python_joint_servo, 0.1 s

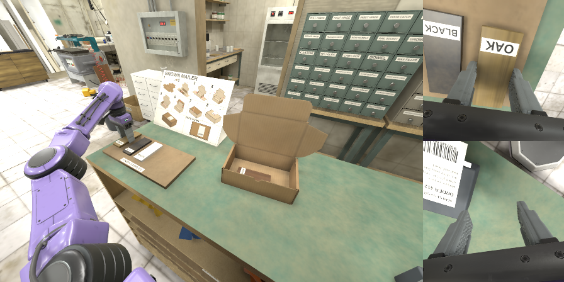R joints 156 53 56 120 -12 -113 48, 371 -201 147, 0 0 -100, -70 71 0, 66. L joints 116 82 78 52 -49 -129 19, 401 723 39, 0 0 -100, -6 100 0, 47. Torso joints 616. Base. Head 35 36. Camera 122 51 467, 66 46 -59, 57 -82 0
right.servo_j([2.716, 0.931, 0.969, 2.093, -0.206, -1.981, 0.844])
right.gripper.move(0.066)
left.servo_j([2.026, 1.425, 1.356, 0.899, -0.856, -2.253, 0.326])
left.gripper.move(0.047)
torso.move(0.616)
base.move(0.000, 0.000, 0.000)
head.move(0.608, 0.631)

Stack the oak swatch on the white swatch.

left.servo_j([2.084, 1.382, 1.366, 0.845, -0.821, -2.360, 0.375])
left.gripper.move(0.042)
